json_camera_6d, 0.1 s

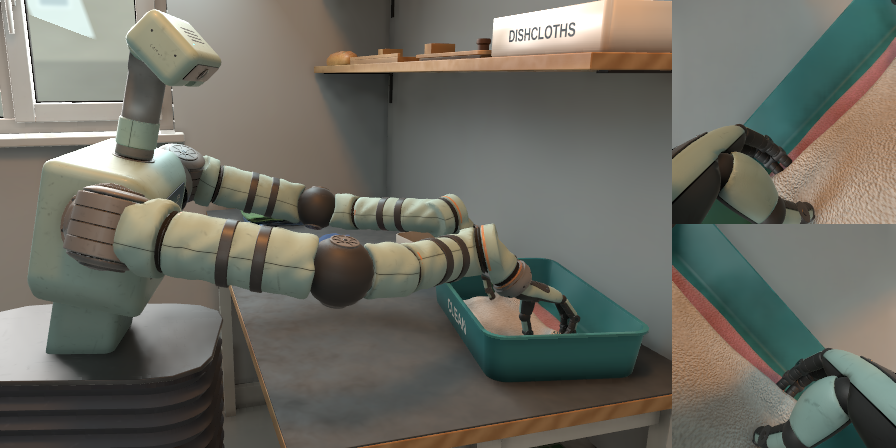R 357 188 1024, 17 95 25, 98 -19 2, 40, tips 13 13 105, 18 66 105, 4 66 105. L 341 137 1228, 17 95 25, -98 19 -3, 40, tips 13 -13 104, 18 -66 105, 3 -66 105. Base. Camera 1272, 0 -97 -24
{"right": {"position": [0.357, 0.188, 1.024], "rotation": [-0.067, -0.239, 0.969, 0.982, -0.186, 0.022], "gripper": 0.040, "thumb": [0.013, 0.013, 0.105], "index": [0.018, 0.066, 0.105], "middle": [0.004, 0.066, 0.105]}, "left": {"position": [0.341, 0.137, 1.228], "rotation": [0.071, 0.238, -0.969, -0.982, 0.187, -0.026], "gripper": 0.040, "thumb": [0.013, -0.013, 0.104], "index": [0.018, -0.066, 0.105], "middle": [0.003, -0.066, 0.105]}, "base": [0.000, 0.000, 0.000]}

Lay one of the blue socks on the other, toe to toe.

{"right": {"position": [0.357, 0.187, 1.024], "rotation": [-0.068, -0.239, 0.969, 0.982, -0.186, 0.023], "gripper": 0.040, "thumb": [0.013, 0.013, 0.105], "index": [0.017, 0.066, 0.105], "middle": [0.004, 0.066, 0.105]}, "left": {"position": [0.341, 0.137, 1.227], "rotation": [0.071, 0.238, -0.969, -0.982, 0.187, -0.026], "gripper": 0.040, "thumb": [0.013, -0.013, 0.104], "index": [0.018, -0.065, 0.105], "middle": [0.003, -0.066, 0.105]}, "base": [0.000, 0.000, 0.000]}
